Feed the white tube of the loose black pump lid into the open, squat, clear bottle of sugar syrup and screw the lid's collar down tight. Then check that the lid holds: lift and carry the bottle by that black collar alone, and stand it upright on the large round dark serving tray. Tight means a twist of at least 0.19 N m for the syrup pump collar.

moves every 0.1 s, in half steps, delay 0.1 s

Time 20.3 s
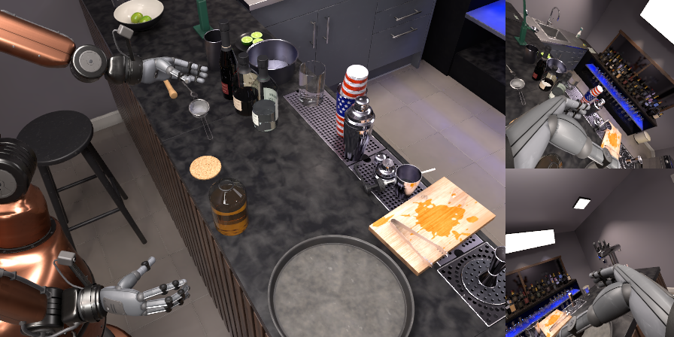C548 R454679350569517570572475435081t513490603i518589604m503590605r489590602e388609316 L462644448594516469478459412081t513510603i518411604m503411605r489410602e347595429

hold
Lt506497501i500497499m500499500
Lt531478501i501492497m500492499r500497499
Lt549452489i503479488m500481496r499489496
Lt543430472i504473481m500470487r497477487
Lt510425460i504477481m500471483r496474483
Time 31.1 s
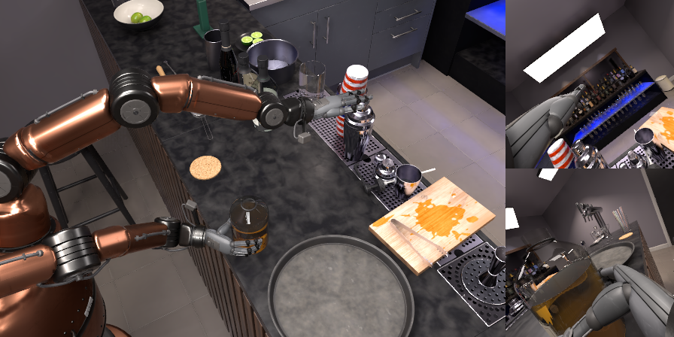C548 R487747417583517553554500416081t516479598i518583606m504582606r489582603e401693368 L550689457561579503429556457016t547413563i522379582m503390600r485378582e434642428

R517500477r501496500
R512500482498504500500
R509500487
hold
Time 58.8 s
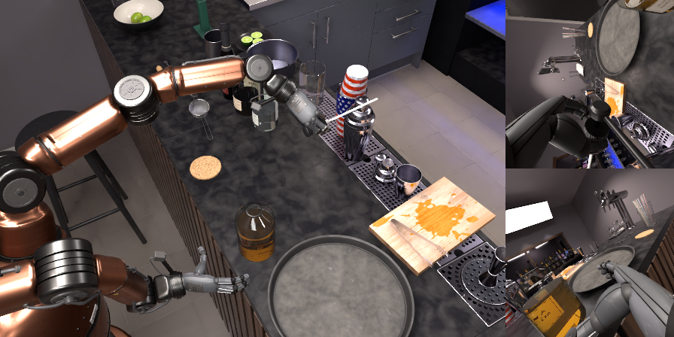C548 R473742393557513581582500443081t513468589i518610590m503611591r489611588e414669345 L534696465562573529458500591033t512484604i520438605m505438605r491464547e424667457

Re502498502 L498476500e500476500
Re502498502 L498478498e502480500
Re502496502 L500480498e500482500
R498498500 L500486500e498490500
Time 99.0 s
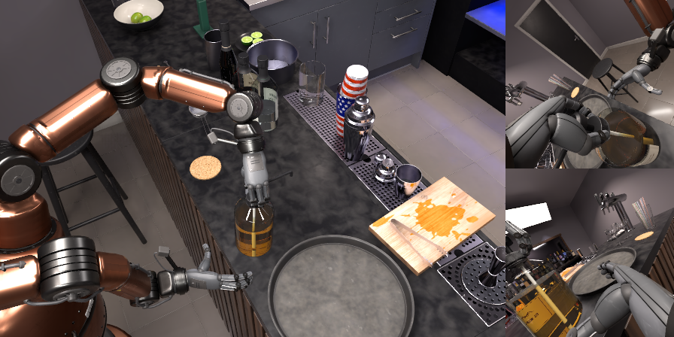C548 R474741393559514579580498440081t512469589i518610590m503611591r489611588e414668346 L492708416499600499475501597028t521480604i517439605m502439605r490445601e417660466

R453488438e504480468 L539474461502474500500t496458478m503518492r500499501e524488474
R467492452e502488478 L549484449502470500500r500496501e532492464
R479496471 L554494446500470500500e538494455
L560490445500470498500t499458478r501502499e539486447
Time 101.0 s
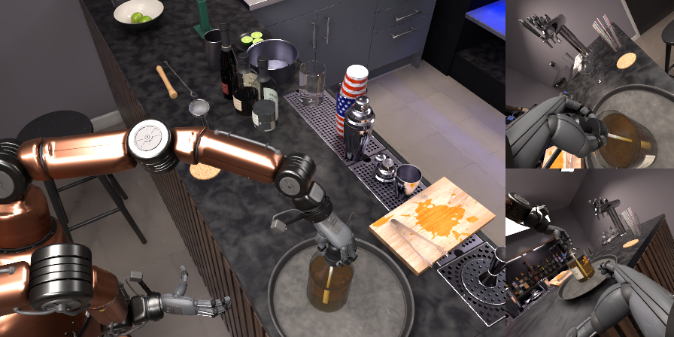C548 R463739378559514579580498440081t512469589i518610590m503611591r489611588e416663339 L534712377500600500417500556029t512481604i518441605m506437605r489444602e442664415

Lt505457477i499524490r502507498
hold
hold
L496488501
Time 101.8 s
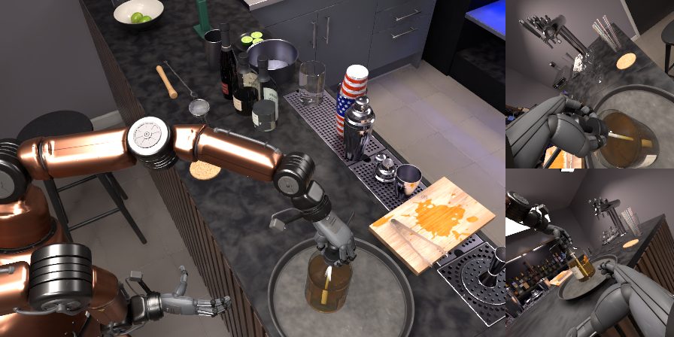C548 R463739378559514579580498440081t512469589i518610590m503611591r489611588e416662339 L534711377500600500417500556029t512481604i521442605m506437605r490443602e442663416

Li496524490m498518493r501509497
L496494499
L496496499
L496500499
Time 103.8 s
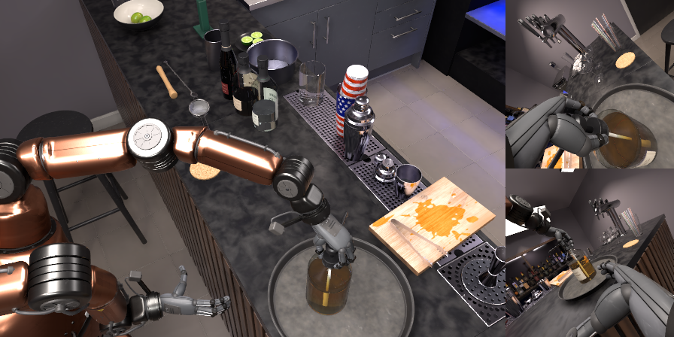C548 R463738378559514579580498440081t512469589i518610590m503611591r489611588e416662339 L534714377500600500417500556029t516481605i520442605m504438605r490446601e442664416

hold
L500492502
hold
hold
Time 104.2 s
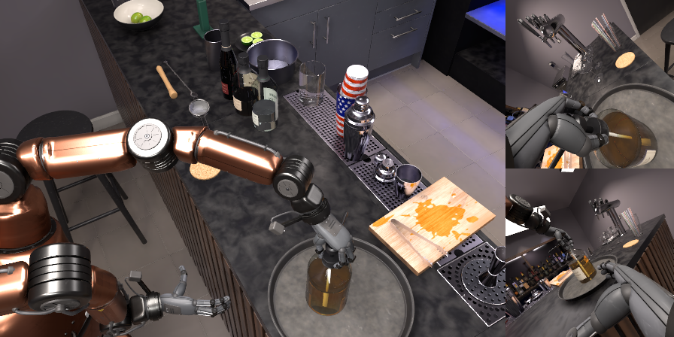C548 R463739378559514579580498440081t512469589i518610590m503611591r489611588e416662339 L534714377500600500417500556029t516481605i520442605m504438605r490446601e442664416

L498494500
hold
L498490500
hold
Lt500456476
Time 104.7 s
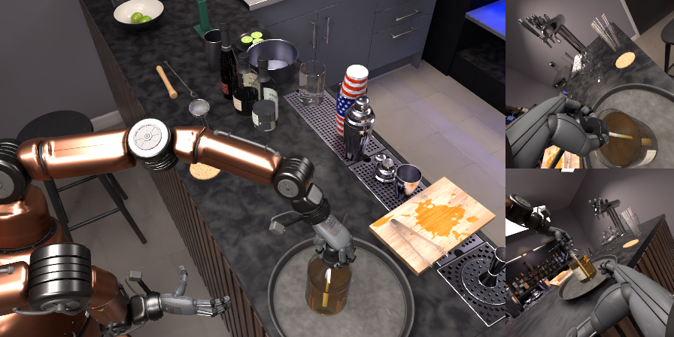C548 R463739378559514579580498440081t512469589i518610590m503611591r489611588e415662339 L534714377500600500417500556029t516481605i520442605m504438605r490446601e442664416

hold
hold
hold
L498496500t501463484i497521492m500514496r501506498
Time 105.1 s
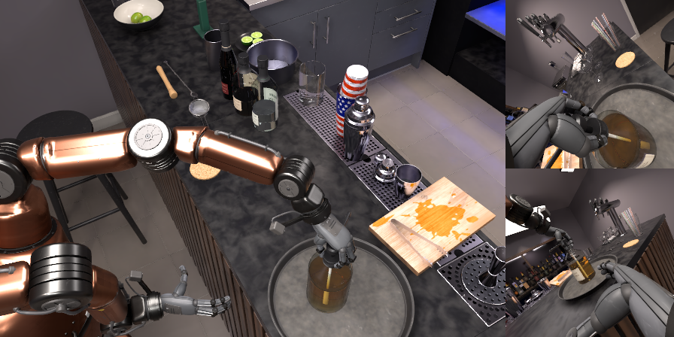C548 R463739378559514579580498440081t512469589i518610590m503611591r489611588e416662339 L534714378500600500417500556029t513481604i520442605m504437605r490444601e442664416

Lt500485496i498508498m500506499r500503499
Lt500501500i500499500m500499500r500499500
L498496502t500502500i501497500m500497500r500497500
Lt500503500i501496500m500495500r500495500
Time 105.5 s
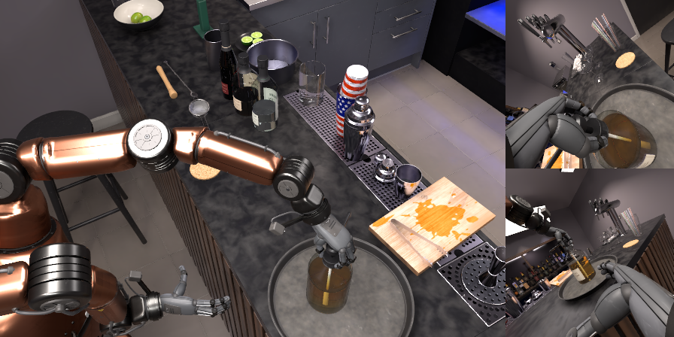C548 R463738378559514579580498440081t512469589i518610590m503611591r489611588e416662339 L534714377500600500417500556032t513483605i519441605m504437605r490444602e442665416

Lt500515499i500485500m500485500r500485500
Lt499521498i499478499m499483500r500484501
Lt499514499i498484499m499491500r500484500
Lt499504500i498495500m499499500r500491500
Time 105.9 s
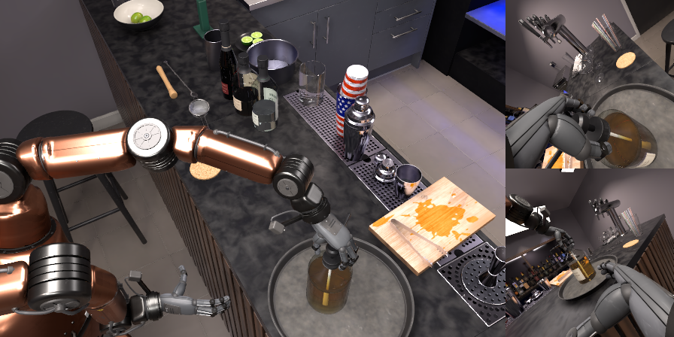C548 R463738378559514579580498440081t512469589i518610590m503611591r489611588e416662339 L534713378500600500417500556059t513496604i520427606m504423606r490431602e442664416

Lt500498501i498502501
hold
Lt500498500i500502500
hold
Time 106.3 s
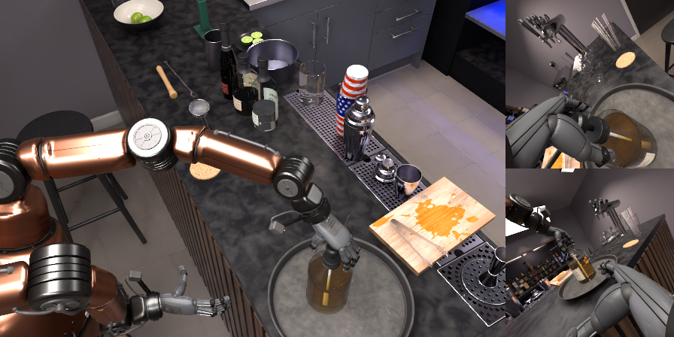C548 R463738378559514579580498440081t512469589i518610590m503611591r489611588e416662339 L534714377500600500417500556066t513500605i518422606m503422606r490422602e442664416

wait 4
L500500500
hold
L500500500
L500500500
hold
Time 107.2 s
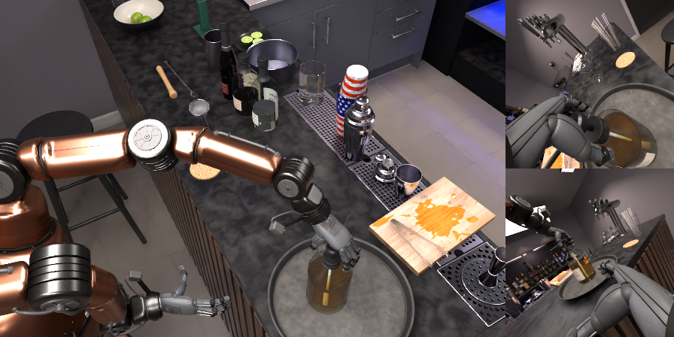C548 R463738378559514579580498440081t512469589i518610590m503611591r489611588e416662339 L534714377500600500417500556064t512499604i518423605m503422606r490422602e442665416

hold
L500470500
L498440500
L496426499
L490426500
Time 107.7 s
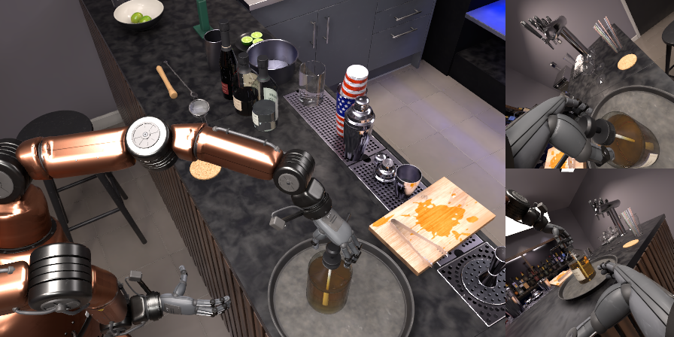C548 R463738378559514579580498440081t512469589i518610590m503611591r489611588e416662339 L534708378500600500417500556064t512499604i518423605m503422606r490422602e441661415

L472432507
L449440510
L425450516
L409456516e445424589
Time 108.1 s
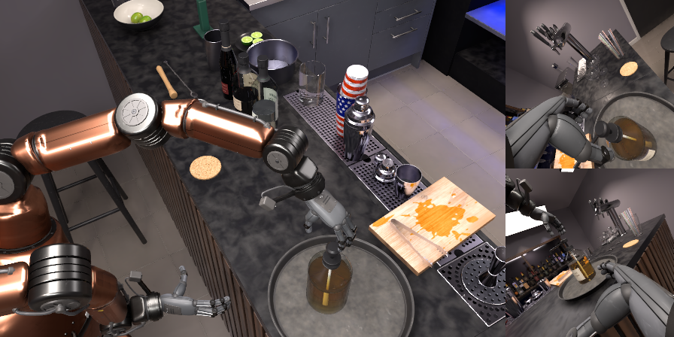C548 R463738378559514579580498440081t512469589i518610590m503611591r489611588e416662339 L528693378500600500417500556064t512499604i518423605m503422606r490422602e438649423

L405460515
L412464513
L433474509
L456484505
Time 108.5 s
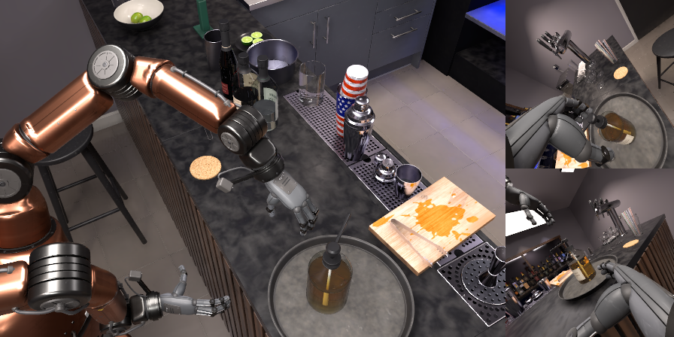C548 R463738378559514579580498440081t512469589i518610590m503611591r489611588e416662339 L508685382501600501417500555064t512499604i518423605m503422606r490422602e425632439

L479492502
L494496501
hold
hold
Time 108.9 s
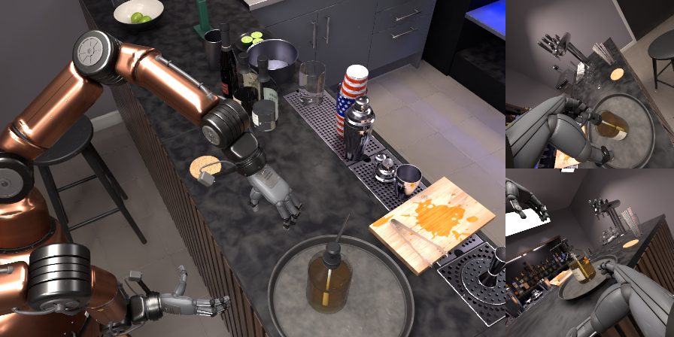C548 R463738378559514579580498440081t512469589i518610590m503611591r489611588e416662339 L502683383500600501417500556064t512499604i518423605m503422606r490422602e420628442

hold
hold
hold
hold
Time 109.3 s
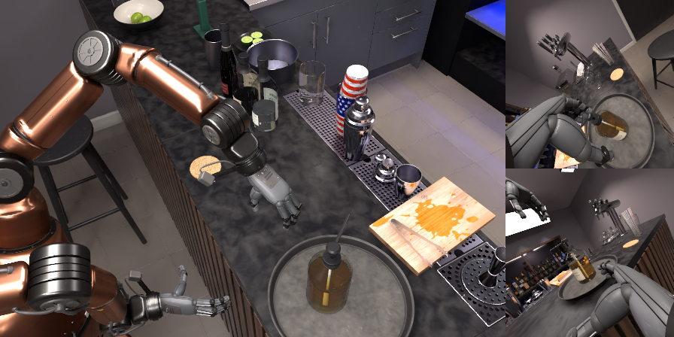C548 R463738378559514579580498440081t512469589i518610590m503611591r489611588e416662339 L502683383500600501417500556064t512499604i518423605m503422606r490422602e420628442

hold
hold
hold
hold
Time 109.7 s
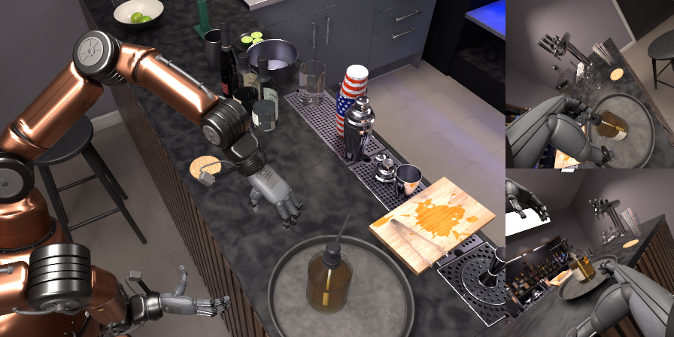C548 R463738378559514579580498440081t512469589i518610590m503611591r489611588e416662339 L502683383500600501417500556064t512499604i518423605m503422606r490422602e420628442

done
